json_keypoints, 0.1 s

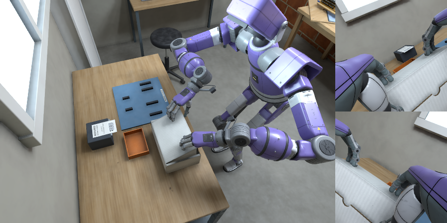R 523 65 122, 32 24 -91, 92 16 37, 64, tips 15 8 124, 21 87 125, 4 87 125, -12 86 121. L 539 221 123, 27 -30 -91, -87 32 -37, 56, tips 16 -13 124, 21 -83 125, 4 -85 125, -12 -81 122. Base. Camera 797 611 938, -23 -57 -79, -92 39 -2
{"right": {"points": [484.6, 35.8, 231.6, 484.9, 58.2, 106.5, 561.8, 71.8, 137.2], "thumb": [15.0, 7.9, 124.2], "index": [20.8, 86.7, 125.3], "middle": [3.8, 87.0, 125.1], "ring": [-12.4, 85.6, 121.4]}, "left": {"points": [505.7, 256.4, 232.6, 505.4, 232.9, 108.9, 571.7, 208.3, 136.8], "thumb": [16.1, -13.3, 124.5], "index": [20.7, -83.5, 125.4], "middle": [4.1, -85.0, 125.4], "ring": [-12.5, -81.1, 121.8]}, "base": [0.0, 0.0, 0.000]}

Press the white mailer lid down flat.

{"right": {"points": [488.4, 36.9, 232.2, 476.3, 59.2, 106.9, 559.9, 71.4, 132.0], "thumb": [15.0, 4.9, 124.2], "index": [20.8, 88.7, 125.3], "middle": [3.8, 90.0, 125.1], "ring": [-12.4, 88.7, 121.4]}, "left": {"points": [509.4, 254.7, 232.2, 497.7, 233.7, 108.2, 569.0, 209.0, 130.7], "thumb": [16.1, -11.3, 124.5], "index": [20.1, -84.7, 125.5], "middle": [4.1, -85.2, 125.6], "ring": [-12.5, -81.6, 122.0]}, "base": [0.2, 0.2, 0.000]}
